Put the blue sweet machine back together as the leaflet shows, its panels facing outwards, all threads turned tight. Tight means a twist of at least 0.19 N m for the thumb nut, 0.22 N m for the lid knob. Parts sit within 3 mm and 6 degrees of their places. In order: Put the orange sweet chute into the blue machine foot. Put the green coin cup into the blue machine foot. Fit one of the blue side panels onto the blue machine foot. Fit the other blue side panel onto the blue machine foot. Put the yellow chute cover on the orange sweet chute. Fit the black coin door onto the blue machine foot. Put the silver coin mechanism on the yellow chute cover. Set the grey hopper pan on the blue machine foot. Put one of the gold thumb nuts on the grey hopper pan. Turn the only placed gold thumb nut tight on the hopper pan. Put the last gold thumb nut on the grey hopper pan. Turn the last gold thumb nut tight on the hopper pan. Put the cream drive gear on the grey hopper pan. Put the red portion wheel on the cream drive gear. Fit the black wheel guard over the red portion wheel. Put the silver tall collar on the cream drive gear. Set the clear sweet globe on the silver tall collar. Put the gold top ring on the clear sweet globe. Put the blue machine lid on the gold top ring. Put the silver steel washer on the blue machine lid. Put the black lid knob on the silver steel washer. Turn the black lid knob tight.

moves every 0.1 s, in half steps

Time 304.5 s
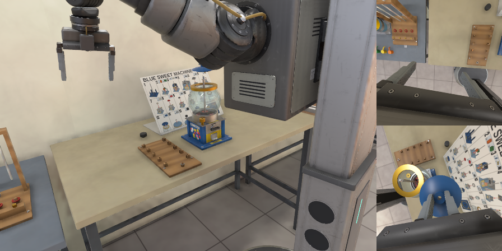C522 R513548541471594483450500587027e596474558 L429534424481598508591514539110e438461358

R470484443500490500500e462478482
R483490468
R493498487499498502500
R499500497
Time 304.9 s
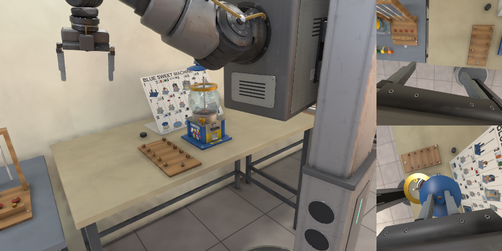C522 R509545533471594482446500584027e590471555 L429534424481598508591514539110e438462358

hold
hold
hold
hold
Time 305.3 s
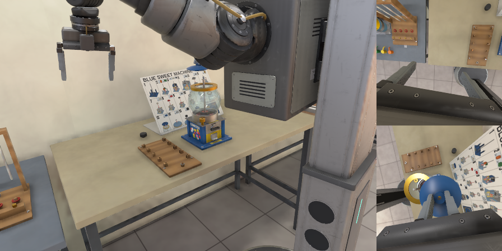C522 R509545533471594481446500584027e590471555 L429534424481598508591514539110e438462358

hold
hold
hold
hold
hold
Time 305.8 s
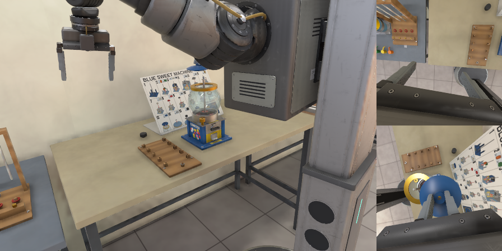C522 R509545533471594481446500584027e590471555 L429534424481598508591514539110e438462358

R505502478
R508504456
R512506440
R511506438
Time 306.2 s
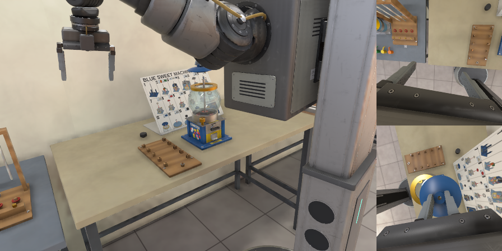C522 R510546525471594482446500584027e590471555 L429534424481598508591514539110e438462358

R512504436
R511506438
R510510448
R507516463
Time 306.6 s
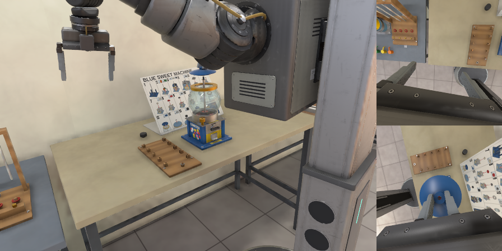C522 R512547514471594482446500584027e587470554 L429534424481598508591514539110e438462358

R504518480
R502518492
R500516500
R501514503
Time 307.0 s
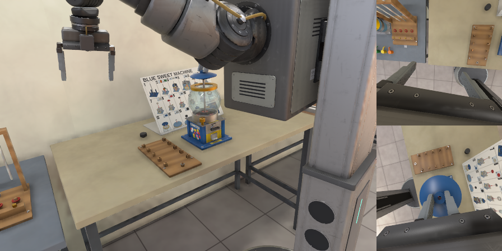C522 R512550512471594481446500584027e585472555 L429534424481598508591514539110e438462358

R500514500501500498500
R501514498
R500510500
hold
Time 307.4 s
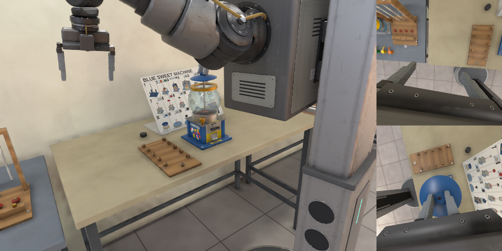C522 R512552512472594482446500584027e584473555 L429534424481598508591514539110e438462358

R502502501
hold
hold
R502506496504500505500
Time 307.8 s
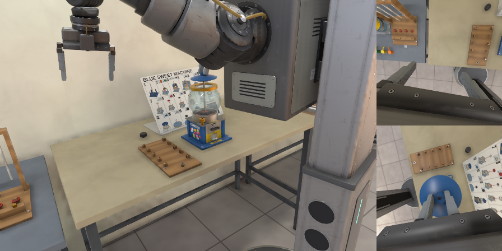C522 R512553512472594482446500584027e584473555 L429534424481598508591514539110e438462358

R503510495508500507500
R503512495508500507500e497494496
R502512496
R502514496497500496500
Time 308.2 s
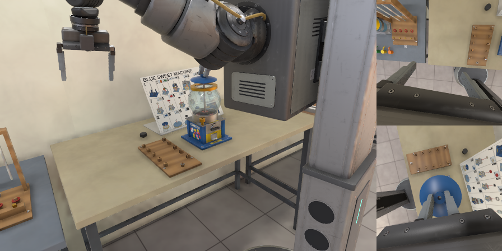C522 R512555512468594486446494584027e584473554 L429534424481598508591514539110e438462358

R501514498496500495500
hold
hold
hold
R501504498493500496500
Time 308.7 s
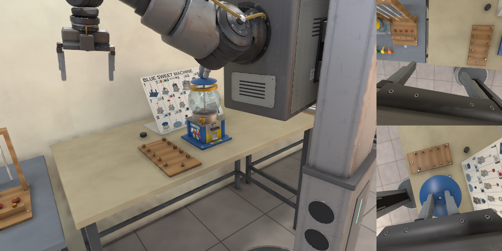C522 R512556512470594485446496584027e583474555 L429534424481598508591514539110e438462358

R501508498488498493500
R501512498
R503514499
R503514499
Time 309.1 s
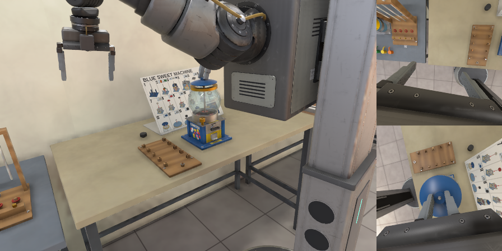C522 R512558512472594479445502584027e584476556 L429534424481598508591514539110e438462358

R501514498502500501500
R501514498
R500514500502500501500
R500510500502500501500
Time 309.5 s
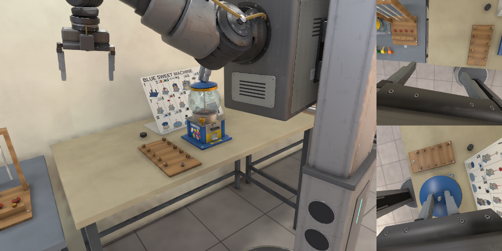C522 R512560512472594481445501584027e583478556 L429534424481598508591514539110e438462358

hold
hold
hold
R500504500500500500510
hold
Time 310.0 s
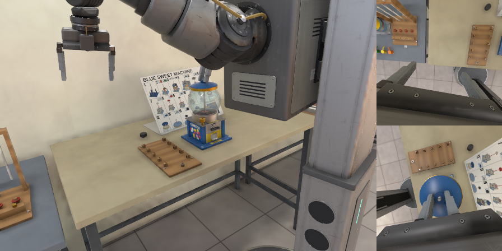C522 R512560512471594481445500584027e583478556 L429534424481598508591514539110e438462358

hold
hold
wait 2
R500480500 L507516517499504497460
R501460503501502498500 L517534536498510495460
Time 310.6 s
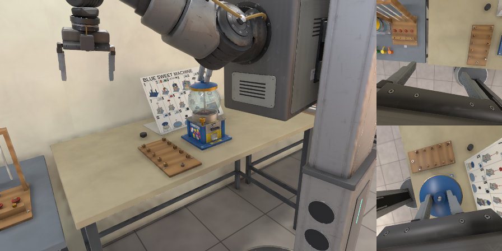C522 R512560512471594481445500584037e583478556 L429535424482598508591514538110e438462358

R505444507504508497500 L528554554495514493460
R511442513506516497500 L537568561495516493460
R526440523508522498500 L545576563495516493460e480508587
R542444536509526496500 L553580562498514492460e482512588
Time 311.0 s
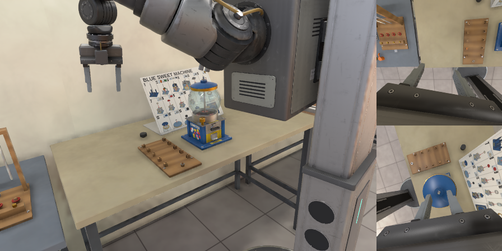C522 R514548514471595487453498588037e587469553 L436547436487599506595511528063e434463373

R559450550510526494500e562452490 L560578557499512493467
R571458561511528492500e574460494 L565578553498510495500
R583468570511526492500e585474498 L567580548497508496500
R588478573508524493500e589488503 L569582541497508496500
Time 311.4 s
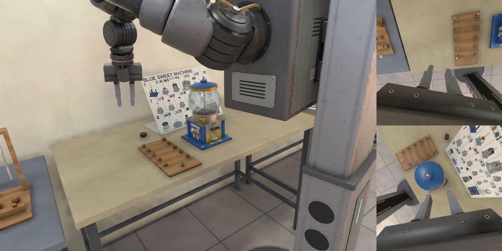C522 R528539525474597499470493595037e601461552 L448563446491599505598507521030e432467393

R590486573507520495500 L571582533499508497500
R592492574508518493500 L573584528500506496500
R591494576508518493500e588496493 L575584525500506496500
R589496575507518492500e585492485 L576580523497506496500
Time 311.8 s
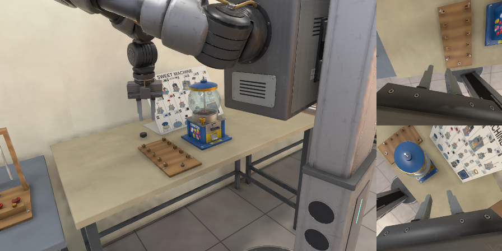C522 R546536540478597507482489598037e619462553 L462579452494600504598505516030e432476412

R589496575507520492500e582486478 L579580522497508496500
R590498573507522490500e570498483 L580578520497508496500
R592496570510524490500e562504486 L576578516497510494500
R589496562508524489500e554502484 L569576510497510494500
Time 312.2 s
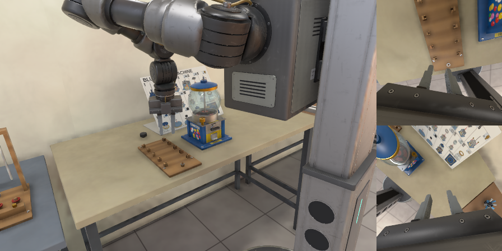C522 R564535554485598514496485599037e634461549 L478594456497600502599503511030e437489431

R577496544508522489500e542492482 L554562504497510494500
R558496527507518490500e527488483 L540546501497508496500
R533498511 L521526500
R512500504502504496500 L509514500
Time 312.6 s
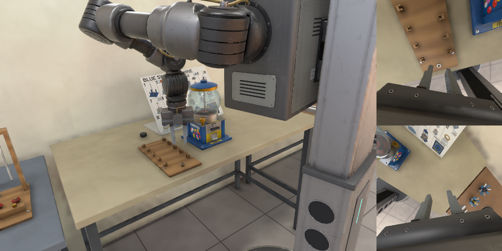C522 R576534561492598519507481598037e641460546 L487604457500600500600500505030e441498440

hold
hold
hold
hold
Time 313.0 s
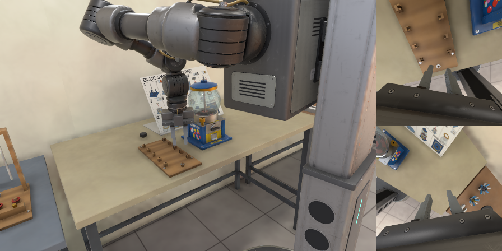C522 R576534561493598520507481598037e641460546 L487604457500600500600500505030e441499440

hold
L501522489
L503542481
L504560472
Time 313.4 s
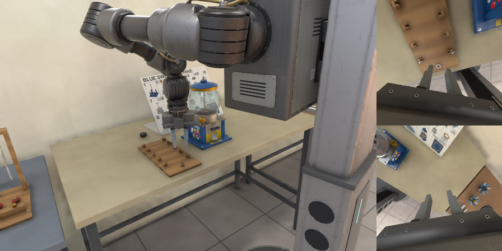C522 R576534561493598520507481598037e641460546 L487608455500600500600500505030e440502440

Re500500500 L504562472e484578483
L502556479
L503548486
L500538496500500500500
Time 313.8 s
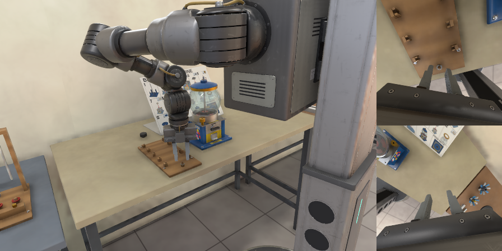C522 R576534561493598520507481598037e641460546 L487618451500600500600500505030e438515438

L501532498
L500520500
hold
hold
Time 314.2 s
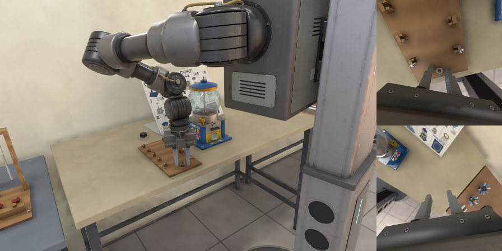C522 R576534561493598520507481598037e641460546 L487623451500600500600500505030e438519437

hold
hold
L500502500
L500502500500500500483
hold
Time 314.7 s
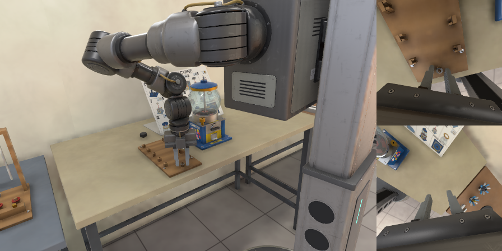C522 R576534561493598520507481598037e641460546 L487623451500600500600500505019e438519437

hold
hold
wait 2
L500486500
L500468500
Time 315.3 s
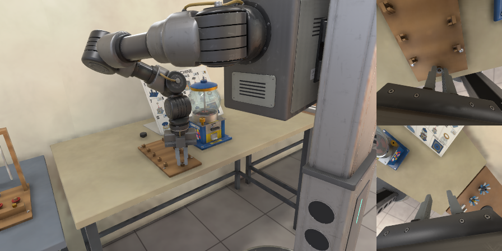C522 R576534561493598520507481598037e641460546 L487621451500600500600500505015e438519437

L499448506
L499436511500502500500
L498420521
L500406530
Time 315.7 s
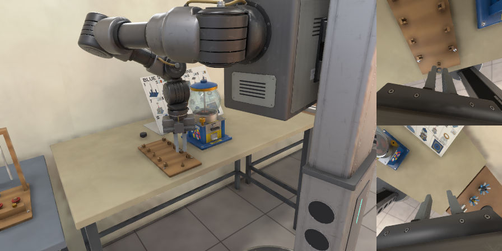C522 R576534561493598520507481598037e641460546 L487607454500600500600500505015e438507437

L503398536498502499500e516396504
L507396538
L512398532
L518406521
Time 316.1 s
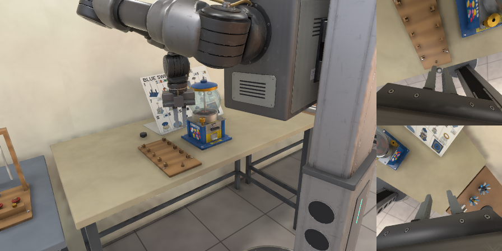C522 R576534561493598520507481598037e641460546 L489586461500600500600500504015e442488437

L520426504
L521448495
L514472491
hold
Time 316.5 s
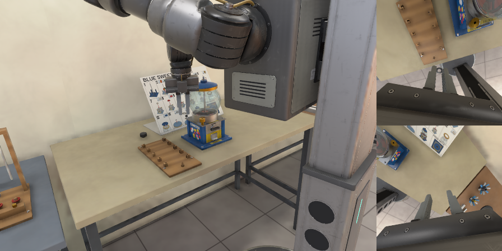C522 R576534561493598520507481598037e641460546 L492576460500600500600500504015e445477436

hold
hold
hold
B501500499
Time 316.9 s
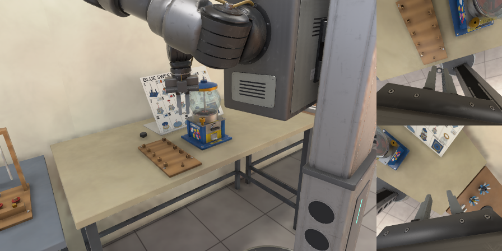C522 R576534561493598520507481598037e641460546 L492577460500600500600500504015e445477436

B507500489
B517500471
R498502504 L498504504500502500500 B527499450
R500506509 B531498437
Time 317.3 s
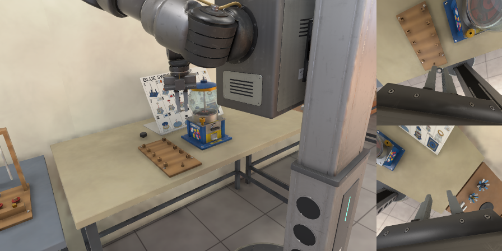C522 R581534565495598520514480597037e644460547 L490577471500600500600500496015e442477447

L501504510 B529498440
B521498454
B510499475
R499496488 L499498488
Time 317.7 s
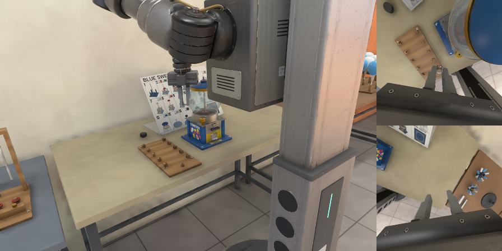C522 R593535571497598520525481595037e654460544 L493577487500600499599500485015e441477471

R494496490 L497500489
hold
hold
hold
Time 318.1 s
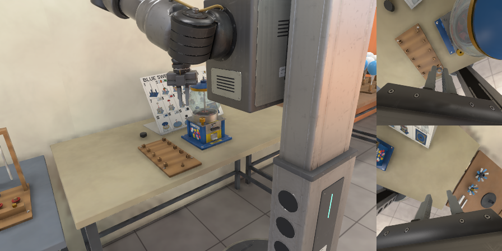C522 R592534570497598520524481595037e654460544 L492577486500600500599500485015e441477470

hold
hold
hold
hold
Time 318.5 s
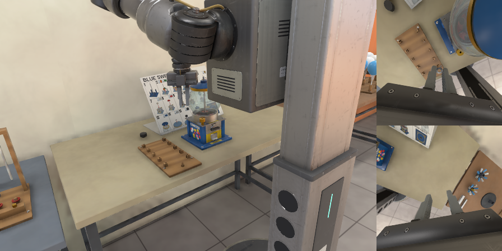C522 R592534570497598521524481595037e653460544 L492577485500600500599500485015e441477470

hold
L496482516500504500500 B500500500
L495458531500508500500
L500428546500510500500
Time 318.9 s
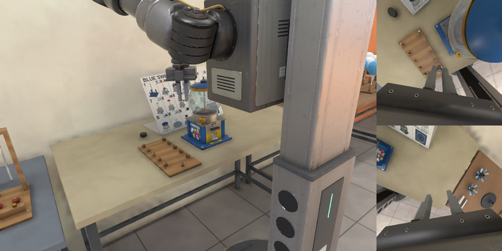C522 R592534570497598520524481595037e653460544 L491571489500600500598500482015e441475469

L513414552500508500500
L535408557500506500500
L556420557500504500500
L572438560e578454528
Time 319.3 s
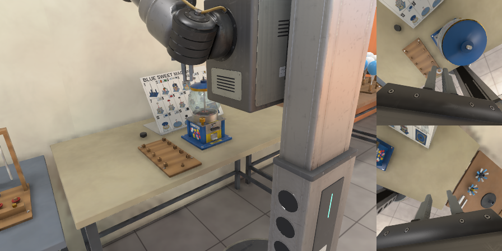C522 R592534570497598521524481595037e653460544 L499554500500600500598500478015e449463468

L580458559
L568482550
L550500538500498500500
L524510522
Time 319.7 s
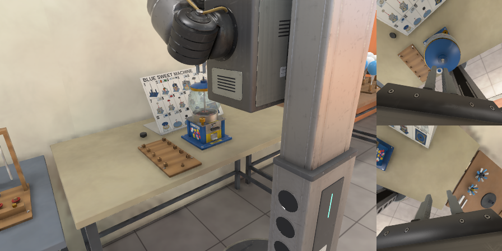C522 R592534570497598521524481595037e653460544 L511551510500600499598500479015e463460475

L509508509
L501504503
hold
hold
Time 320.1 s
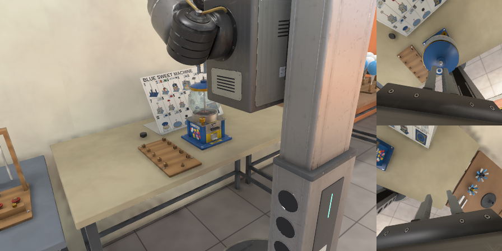C522 R592534570497598521524481595037e653460544 L512551510500600499598500479015e464460476

hold
hold
hold
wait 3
L503514506
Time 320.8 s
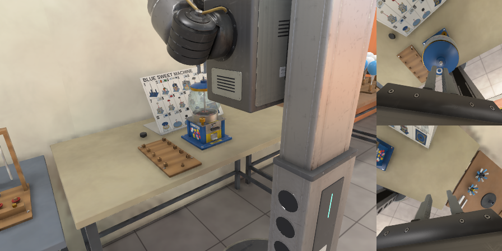C522 R592534570497598521524481595037e653460544 L512551510500600500598500479015e464460476

L507526513502500501500
L507528513
L503520506
L500516500
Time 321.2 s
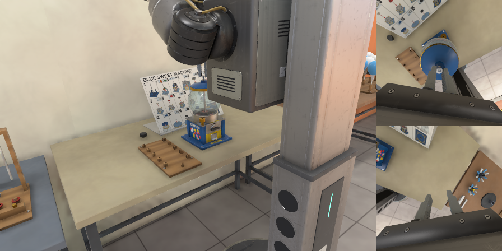C522 R592534570497598520524481595037e653460544 L513555512500600500598500479015e466463479

L499516497
hold
hold
hold
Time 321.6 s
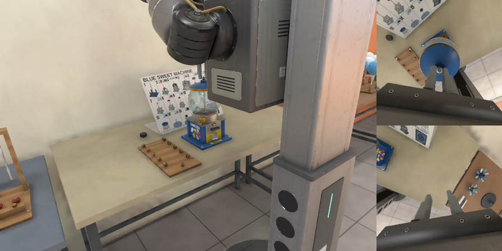C522 R592534570497598521524481595037e653460544 L513557512500600500598500479015e465464480

L500506500
L500508500
L500512500
L500510500
